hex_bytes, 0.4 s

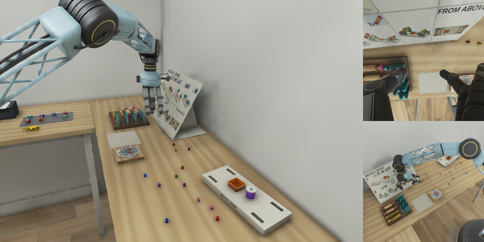R -148 393 1089, -3 100 -4, 28 -3 -96, 82, tips 0 -54 176, 30 124 157, 0 52 178, -30 120 161. Base. Camera 529, 1 40 92, 100 -2 0

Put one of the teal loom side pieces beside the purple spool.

68C3B385183F7896DF74E8008008008008008008008008008007E6816800800800
